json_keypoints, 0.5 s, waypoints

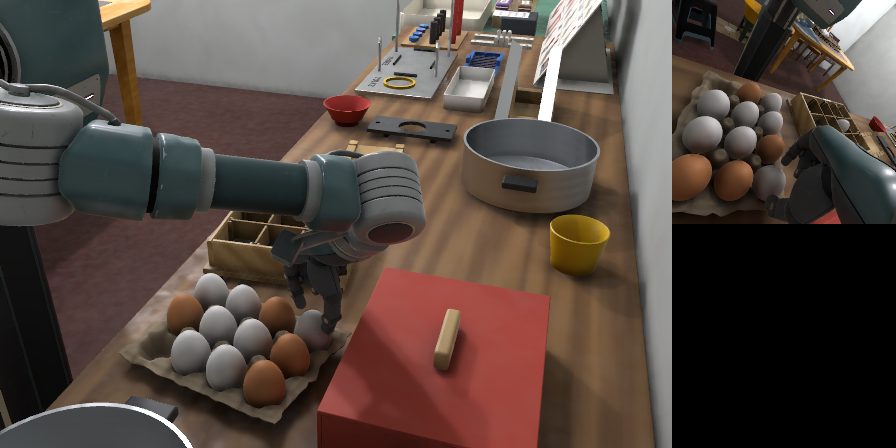R 524 -130 69, 0 2 -100, -82 58 1, 25, tips 15 19 124, 15 75 125, 6 43 74, -10 40 66, -22 39 60. Base. Camera 751 -740 566, -27 82 -50, 95 31 0
{"arm": {"points": [524.1, -132.8, 188.7, 542.2, -143.4, 68.4, 505.4, -117.2, 69.0], "thumb": [15.1, 18.8, 124.2], "index": [14.8, 74.8, 124.9], "middle": [6.4, 43.0, 73.9], "ring": [-9.9, 39.8, 65.8], "little": [-21.6, 39.3, 59.7]}, "base": [0.0, 0.0, 0.000]}

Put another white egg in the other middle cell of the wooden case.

{"arm": {"points": [524.1, -133.8, 173.8, 542.3, -144.1, 53.5, 505.4, -117.9, 54.2], "thumb": [14.8, 19.5, 124.3], "index": [14.8, 74.7, 124.9], "middle": [6.4, 43.6, 73.5], "little": [-21.2, 39.4, 59.2]}, "base": [0.0, 0.1, 0.000]}
